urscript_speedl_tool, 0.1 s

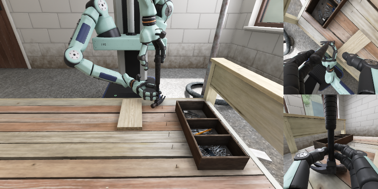R 90 392 735, 73 1 -68, -68 16 -72, 13, tips 0 -17 176, 15 17 177, -15 19 177. L 54 196 692, 12 98 13, -68 17 -71, 77, tips 0 47 175, 15 -58 177, -15 -47 177. Camera 823, 0 48 88, 100 0 0

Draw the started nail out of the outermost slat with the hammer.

speedl(in_tool([0.006, 0.016, -0.006, 0.00, 0.00, 0.00]), a=5) # right
rq_move(255) # right
set_thumb([0.000, 0.000, 0.000]) # right
set_index([0.000, 0.000, 0.000]) # right
set_middle([0.000, 0.000, 0.000]) # right
speedl(in_tool([-0.006, 0.014, 0.000, 0.00, 0.00, 0.00]), a=5) # left
rq_move(153) # left
set_thumb([0.000, 0.000, 0.000]) # left
set_index([0.000, 0.030, 0.000]) # left
set_middle([0.000, 0.000, 0.000]) # left
